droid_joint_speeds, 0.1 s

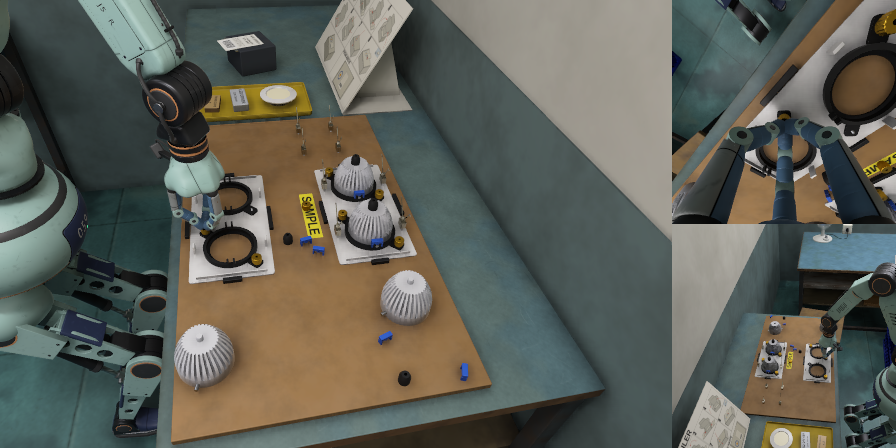R joints 26 13 129 8 29 -44, 303 -158 48, 0 0 -100, 98 19 0, 0, tips 0 -5 146, 6 4 146, -5 5 146. Torso joints 206. Base. Camera 378 -807 637, 19 70 -69, 98 -22 4

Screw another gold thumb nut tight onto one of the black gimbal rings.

[0.01, 0.01, 0.00, 0.00, 0.00, 2.30, 0.90, 0.000, 0.000, 0.000, 0.000, 0.000, 0.000, 0.000, 0.000, 0.000, 0.000, 0.000, 0.000, 0.00]
